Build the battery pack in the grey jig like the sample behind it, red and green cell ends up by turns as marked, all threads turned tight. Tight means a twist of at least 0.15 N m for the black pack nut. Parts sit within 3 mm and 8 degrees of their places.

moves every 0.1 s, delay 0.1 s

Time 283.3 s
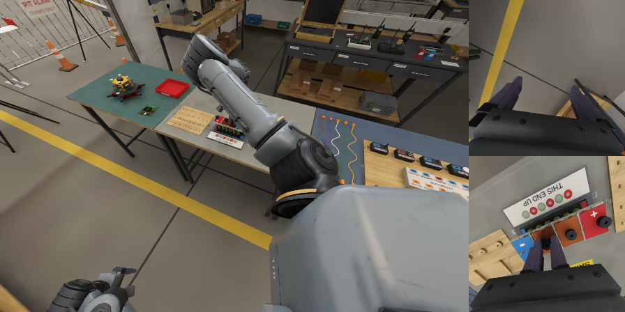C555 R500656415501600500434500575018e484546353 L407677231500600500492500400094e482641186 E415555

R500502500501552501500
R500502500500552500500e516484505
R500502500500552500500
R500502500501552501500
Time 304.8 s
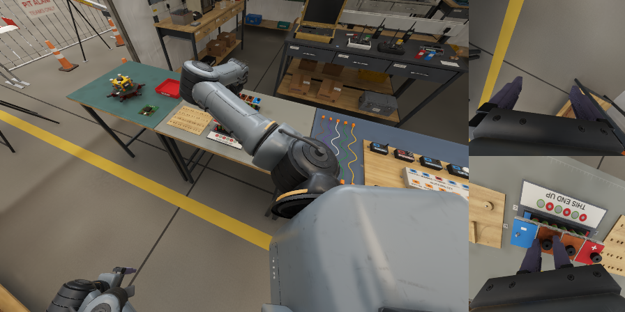C555 R500657415500600501402500479025e477560350 L407677231500600500492500400094e482641186 E415555

hold
R500500500500500500474
hold
hold
hold
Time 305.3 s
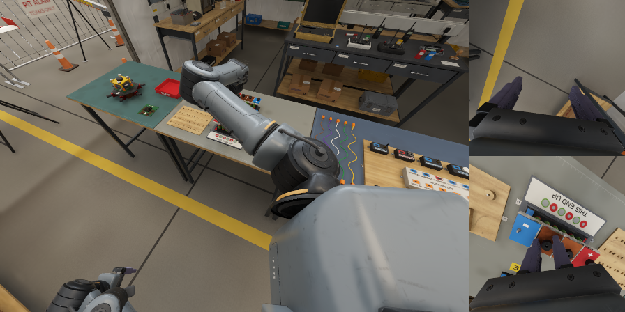C555 R499656418500600500403500476023e475559354 L406676235500600500492500400094e481640190 E415555

hold
hold
R500500500500504500500
R500500500500522500500
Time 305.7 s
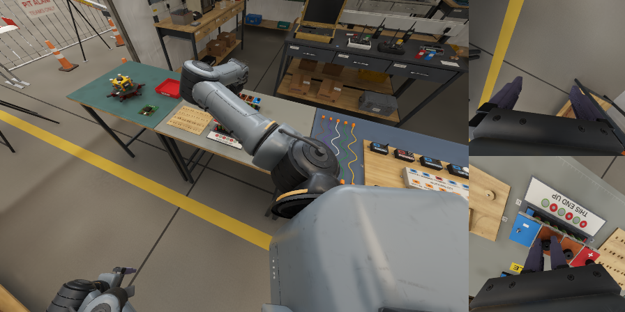C555 R499656418500600500402500478017e476559354 L406676235500600500492500400094e481640190 E415555

R500500500500541500500
R500500500500550500500e508483504
R500500500500551500500
R500500500500551500500
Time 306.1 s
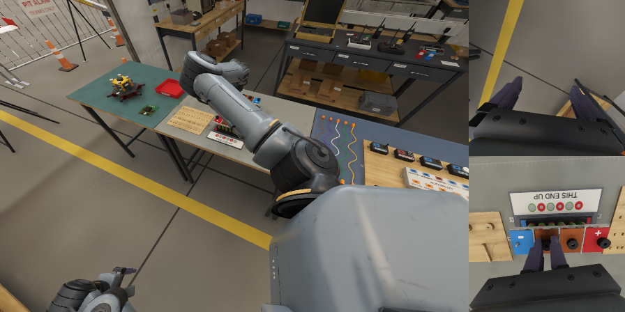C555 R500657415500600500411500545017e479554351 L407677231500600500492500400094e482641186 E415555

R500500500500551500500e511481504
R500500500500552500500
R500500500500552500500
R500500500500551500500
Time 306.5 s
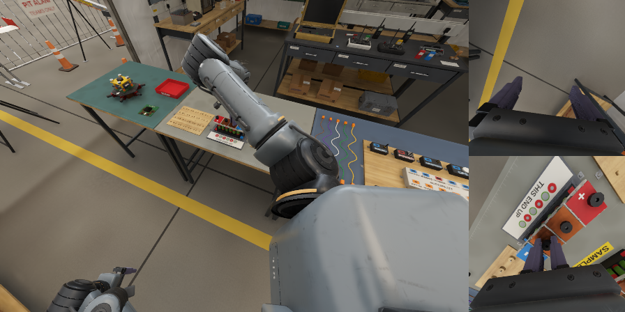C555 R500657415501600500460500592017e483548353 L407678231500600500492500400094e482641186 E415555

R500500500500551500500
R500500500501551501500e516483504
R500500500501551501500
R500499500500551500500
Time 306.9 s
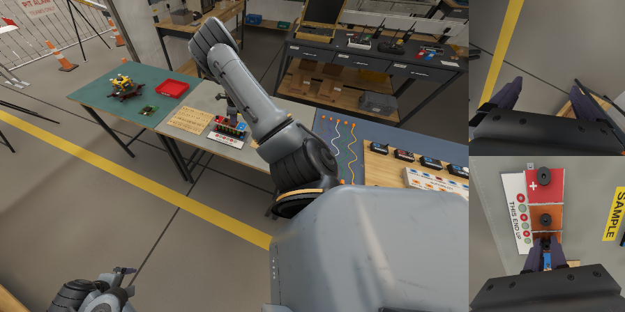C555 R500657415500600500545500589017e491539355 L407677231500600500492500400094e482641186 E415555

R500499500500552500500
R500499500501551500500
R500499500501551500500e520487505
R500500500500551500500
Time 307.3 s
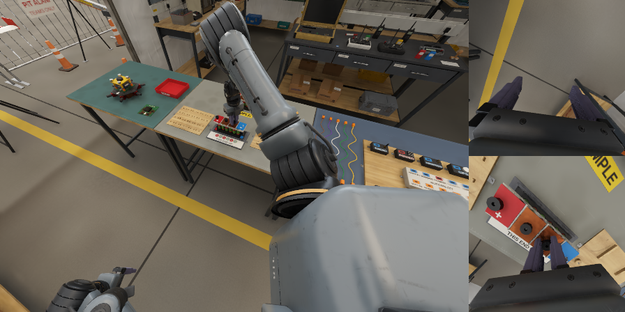C555 R499656418501600500595499531017e497533360 L405676235500600500492500400094e481640190 E415555

R500500500500551501500
R500499500501552500500
R500499500501552500500
R500499500500551500500
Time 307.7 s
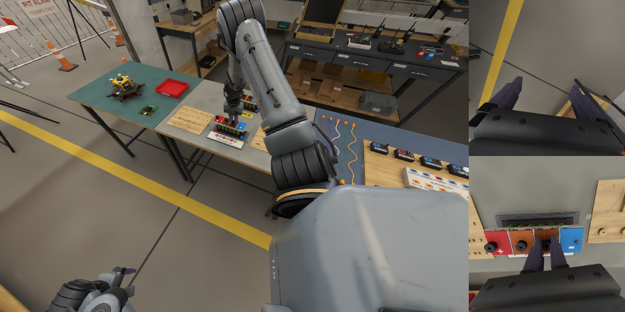C555 R499656418501600500589500454017e506530363 L406676235500600500492500400094e481640190 E415555

R500500500500551501500
R500499500500551500500
R500499500500551500500
R500499500500551500500e508499502
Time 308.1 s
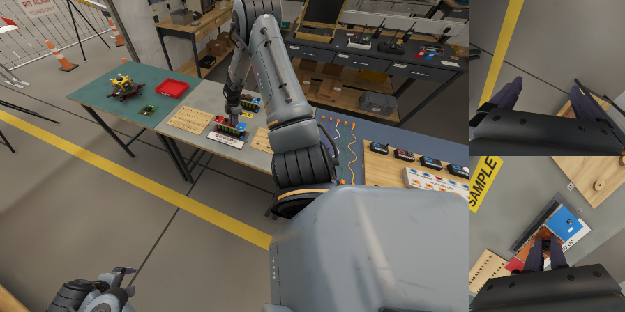C555 R499656418501600500531500405017e514529365 L406676235500600500492500400094e481640190 E415555

R500499500501551500500e501499500
R500499500501551500500e500499500
R500499500500548501500e499499500
R500500501500530501500
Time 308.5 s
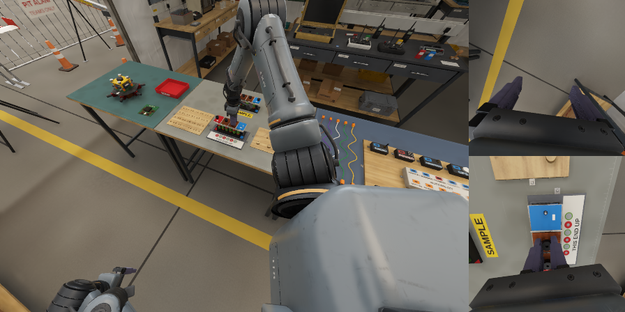C555 R500657415500600500457500410017e515530362 L407677231500600500492500400094e482641187 E415555

hold
hold
R500499500501500500500
hold
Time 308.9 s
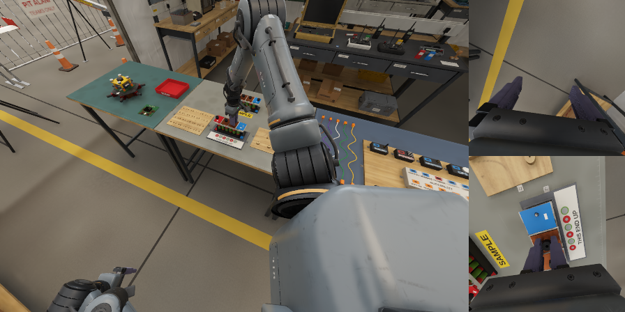C555 R500658415500600500449500414017e515531362 L407678231500600500492500400094e482641187 E415555

hold
R500499501500500500500
hold
R500499500501500500510
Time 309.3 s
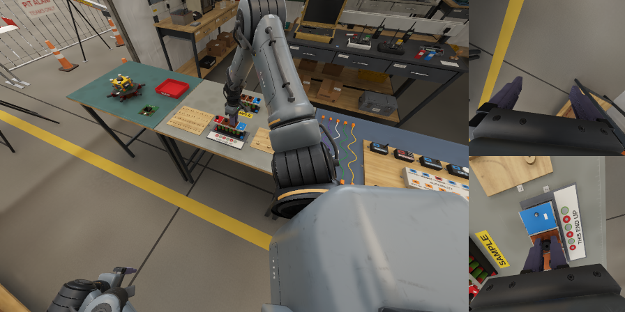C555 R500658415500600500449500414017e515531362 L407678231500600500492500400094e482641187 E415555

R500499500500500500509
hold
hold
hold
R500500500
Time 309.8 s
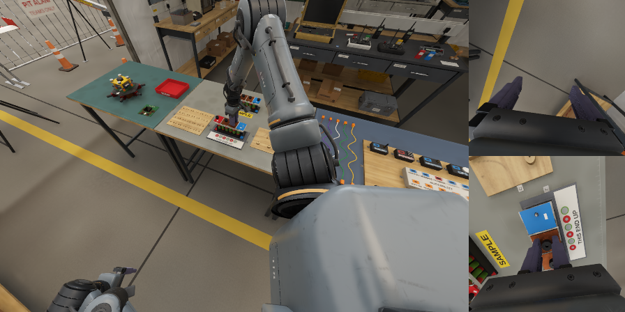C555 R500657415500600500449500414026e515530362 L407678231500600500492500400094e482641187 E415555

R500501500500488500500
R500501500500468500500
R500500500500454500500
R500499500500449500500
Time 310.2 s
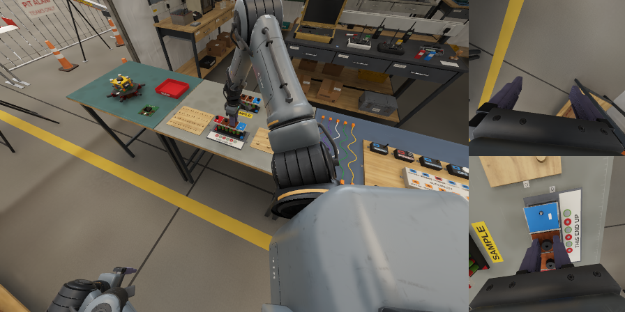C555 R500658415500600500479500402026e510531361 L407678231500600500492500400094e482641186 E415555

R500500500500448500500
R500500500500449500500
R500500500500449500500
R500500500500449500500
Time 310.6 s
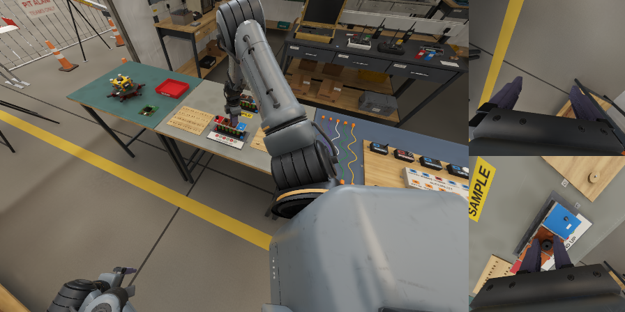C555 R500657415500600500554500416026e501533358 L407678231500600500492500400094e482641186 E415555

R500500500500449500500
R500500500500449500500
R500500500500449500500
R500500500500449500500
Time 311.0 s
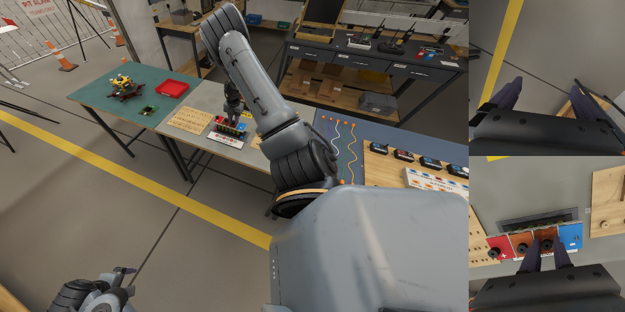C555 R500657415500600500598500479026e492538355 L407678231500600500492500400094e482641186 E415555

R500500500500449500500e487512496
R501500500500448500500
R500500500500448500500
R500500500500449500500
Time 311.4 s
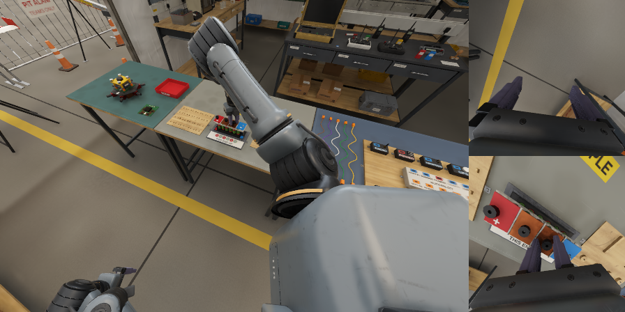C555 R499656418500600501584499554026e485542357 L406676235500600500492500400094e481640190 E415555

R499500500500449500500
R501500501500449500500
R501500500499449500500e492514498
R500500500500449500500
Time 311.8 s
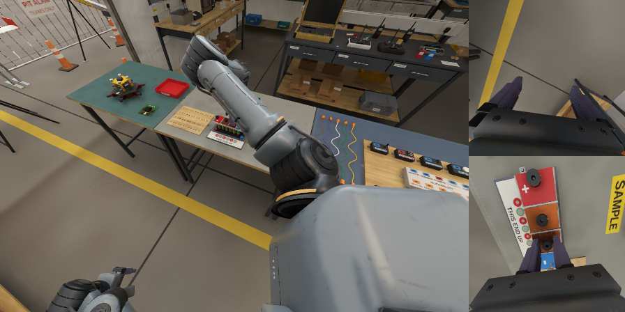C555 R499656418500600501521499598026e480550355 L405676235500600500492500400094e481640190 E415555

R499500500500460500500
R500501500500481500500
R500500500500496500500
R501500500
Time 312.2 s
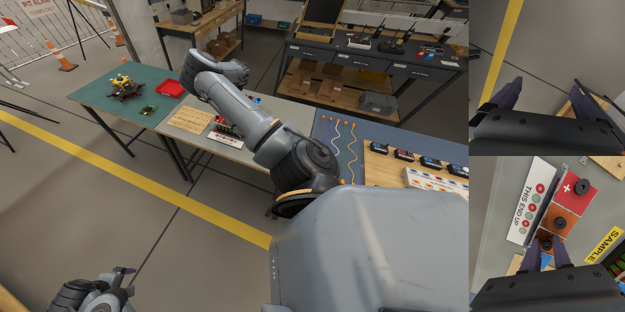C555 R500657415500600501475499597026e479554351 L407677231500600500492500400094e482641186 E415555

R500500500500500500473
hold
hold
hold
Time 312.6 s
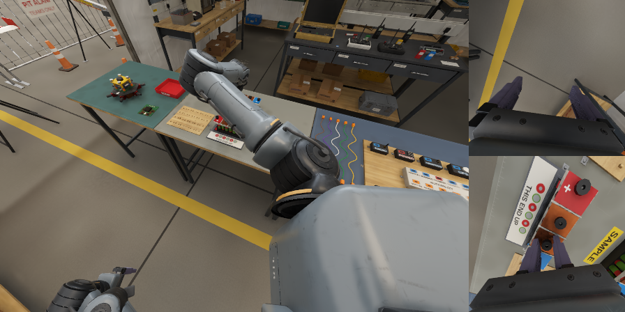C555 R500657415500600501475499597018e479554351 L407677231500600500492500400094e482641186 E415555

hold
hold
R500500500500512500500
R500500500500531500500
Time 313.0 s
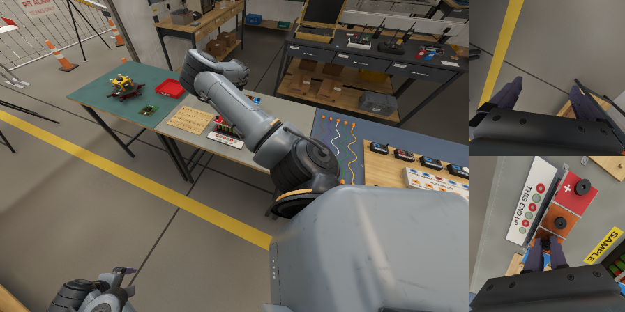C555 R500657415500600501482499598017e479554351 L407677231500600500492500400094e482641186 E415555

R500500500500544500500
R500500500500548500500
R500500500500548500500e512482504
R500500500500548500500
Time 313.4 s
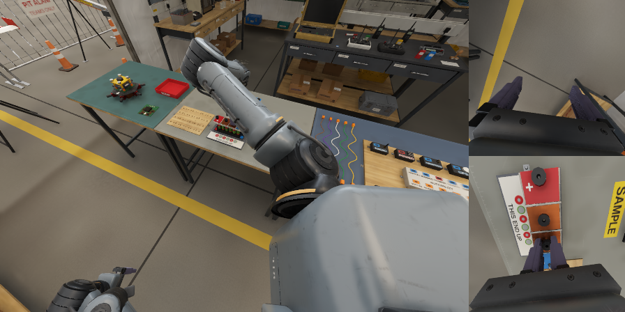C555 R500657415501600500550499587017e483547353 L407677231500600500492500400094e482641186 E415555

R500500500500548500500
R500500500500548501500
R500500500501548501500
R500500500500548500500
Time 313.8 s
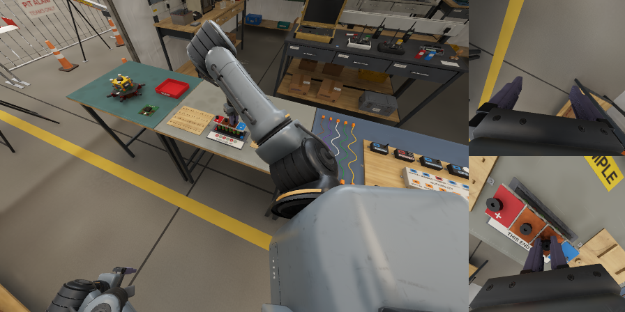C555 R500657415500600500595500531017e489541354 L407677231500600500492500400094e482641186 E415555

R500500500500548500500
R500500500500548500500
R500500500500548500500e519487505
R500500500501548500500
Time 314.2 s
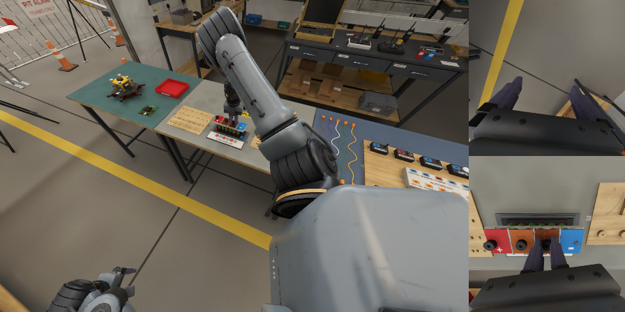C555 R500657415501600500591500459017e496536357 L407677231500600500492500400094e482641186 E415555

R500500500501547500500
R500500500500548500500
R500500500500543501500
R500500500500532501500
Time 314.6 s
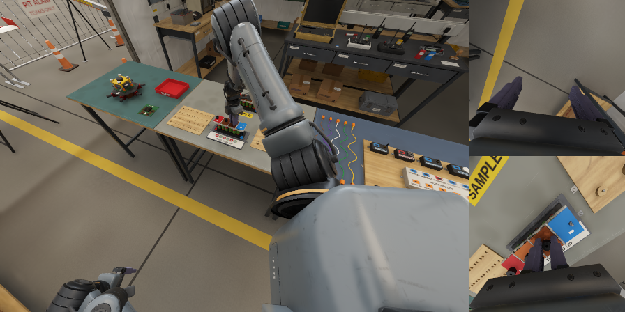C555 R500657415501600500543500410017e504532359 L407677231500600500492500400094e482641186 E415555

R500500500500526500500
R500500500500524500500
R500500500501524500500
R500500500501524500500
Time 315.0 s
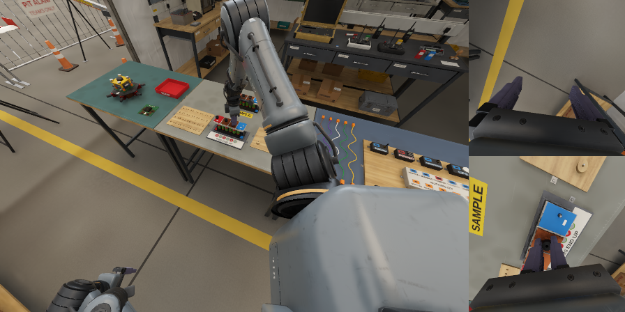C555 R500657415501600500507500400017e508531360 L407677231500600500492500400094e482641186 E415555

R500500500500518500500
R500500500500509500500
hold
hold
